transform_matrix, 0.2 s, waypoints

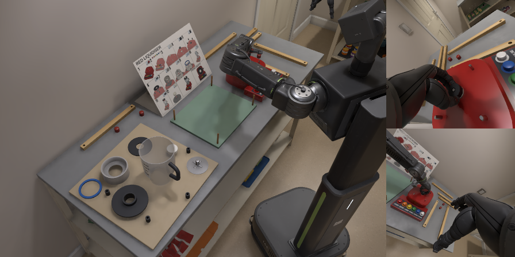R 449 -155 1286, 0 0 -100, 94 35 0, 81, tips 13 -10 103, 18 89 104, 3 90 105, -11 90 102, -24 88 86. L 646 69 959, 0 0 -100, -81 58 0, 22, tips 12 -22 104, 20 -58 105, 5 -55 104, -8 -34 53, -18 -33 48. Base. Camera -583 884 2051, 62 -26 -74, -40 -92 -1
right matrix: -0.348 0.938 0.000 0.449 0.938 0.348 0.001 -0.155 0.001 0.000 -1.000 1.286; gripper: 0.081; thumb: 0.013 -0.010 0.103; index: 0.018 0.089 0.104; middle: 0.003 0.090 0.105; ring: -0.011 0.090 0.102; little: -0.024 0.088 0.086
left matrix: -0.580 -0.815 0.001 0.646 -0.815 0.580 0.000 0.069 0.000 -0.001 -1.000 0.959; gripper: 0.022; thumb: 0.012 -0.022 0.104; index: 0.020 -0.058 0.105; middle: 0.005 -0.055 0.104; ring: -0.008 -0.034 0.053; little: -0.018 -0.033 0.048
base: 0.000 0.000 0.000

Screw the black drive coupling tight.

right matrix: -0.348 0.938 -0.001 0.449 0.938 0.348 0.001 -0.155 0.001 -0.001 -1.000 1.286
left matrix: -0.809 -0.588 -0.003 0.646 -0.588 0.808 0.012 0.069 -0.004 0.011 -1.000 0.959; gripper: 0.007; thumb: 0.015 -0.043 0.097; index: 0.018 -0.044 0.101; middle: 0.005 -0.046 0.101; ring: -0.008 -0.034 0.052; little: -0.017 -0.033 0.047
